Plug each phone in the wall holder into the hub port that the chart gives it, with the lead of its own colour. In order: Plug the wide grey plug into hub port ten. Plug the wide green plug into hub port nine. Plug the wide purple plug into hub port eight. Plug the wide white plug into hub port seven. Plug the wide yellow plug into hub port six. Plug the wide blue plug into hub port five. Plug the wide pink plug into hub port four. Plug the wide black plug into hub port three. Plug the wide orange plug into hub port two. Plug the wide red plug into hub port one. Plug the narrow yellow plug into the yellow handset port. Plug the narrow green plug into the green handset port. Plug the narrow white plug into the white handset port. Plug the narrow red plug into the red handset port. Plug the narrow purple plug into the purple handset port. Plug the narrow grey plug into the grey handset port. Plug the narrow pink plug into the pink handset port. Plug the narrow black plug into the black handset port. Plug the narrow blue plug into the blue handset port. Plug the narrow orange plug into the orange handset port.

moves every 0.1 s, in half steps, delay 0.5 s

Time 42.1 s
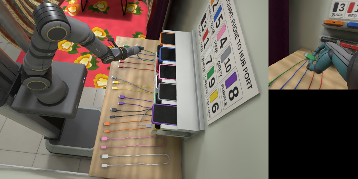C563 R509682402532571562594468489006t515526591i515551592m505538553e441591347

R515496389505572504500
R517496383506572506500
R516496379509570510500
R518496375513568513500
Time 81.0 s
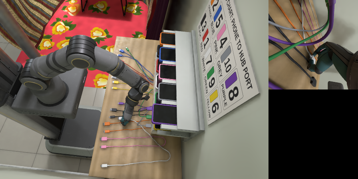C563 R491708312457590497488491401006t513526590i515551592m505538553e460609335

Rt503511496i502488494
hold
Ri503487493
Rt502510496i502489494m500500501
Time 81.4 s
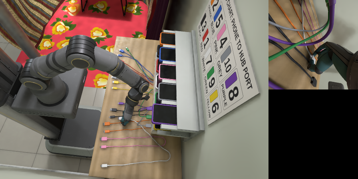C563 R491708312457590497488492401006t513526590i515551592m505538553e460609335

Rt502504499i500496497m500499504
Rt501497501i495505499m500500506
Rt502495501i498507500m500499508
Rt502494501i499508500m500499506
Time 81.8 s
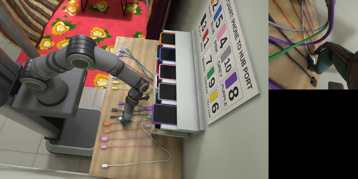C563 R491708312457590497488492401006t513526590i515551592m505538553e460609335

Rt502494502i499505500
Rt502494502i499502500m500500502
hold
Rt503494502i500499500
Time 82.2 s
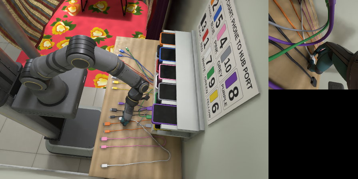C563 R491708312457590497488492401007t513525589i515553592m505537557e460609335

hold
R499500502t503494503
R499496502t503494503
R499490502
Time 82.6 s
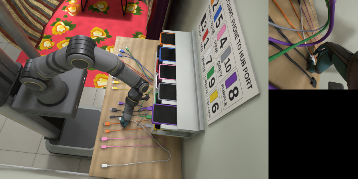C563 R491708311457590497488491401012t513523589i514559592m505536562e460609335

R499482502
R500474500501494498500t502497502
R501464498502482494500t500502500
R501464498506466489500t498504499
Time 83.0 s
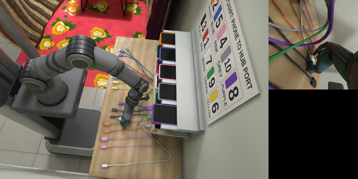C563 R491708311457590497488492401014t514521590i514558592m505537562e460608335

R499468497510450482500t498504498
R499478497515438480500
R498484495517432481500
R497490497520430484500
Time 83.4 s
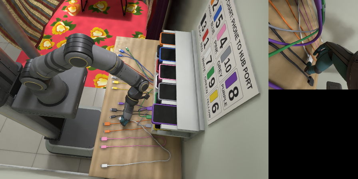C563 R491705312458591497490492401018t516516592i514558592m505537562e459607335

R499492497522428486500
R499494497523428489500
R499494496522426491500
R499496496522426493500
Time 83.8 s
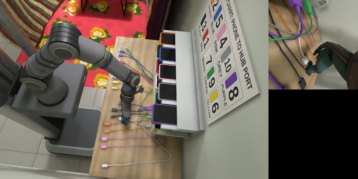C563 R492701311468594492517497402015t514520591i514558592m505537562e450598336

R499498496520426496500
R499498496520428498500
R501498496519428500500
R501500496517430500500
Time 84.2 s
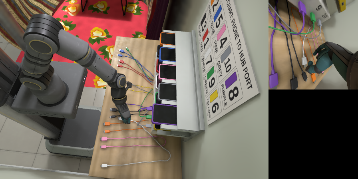C563 R492700311480598492556505417014t514520591i514558592m505537562e439590334

R501500496515432499500e489500458
R501500496515432499500e489504445
R501498496515430499500
R501498496515426499500
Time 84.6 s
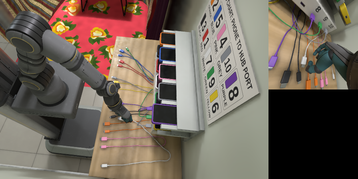C563 R492699310484599496585511449014t514520591i514558592m505537562e431586332

R501498496515426499500
R504498495518426498500
R504500495519426500500
R503500497519426500500
